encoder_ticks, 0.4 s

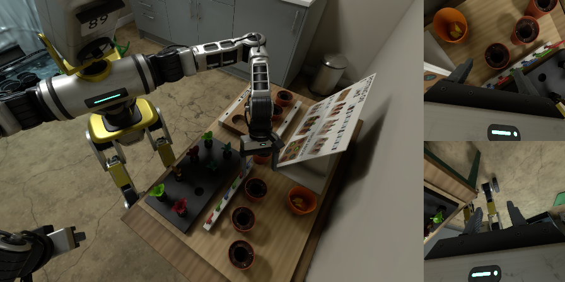R joints 119 42 -123 95 -55 90 46, 403 -220 174, -34 2 -94, -6 -100 0, 54. L joints 110 80 -111 115 -95 63 17, 453 340 146, 41 -13 -90, -32 -95 -1, 90. Torso joints 334. Base. Camera 669 50 748, -52 28 -81, 48 88 0
3400,2524,651,3127,1424,3072,2575,54,3304,2958,782,3354,967,2765,2243,90,334,0,0,2048

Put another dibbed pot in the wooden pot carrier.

3401,2525,652,3127,1425,3074,2575,54,3291,2883,723,3308,952,2696,2278,90,333,0,0,2048
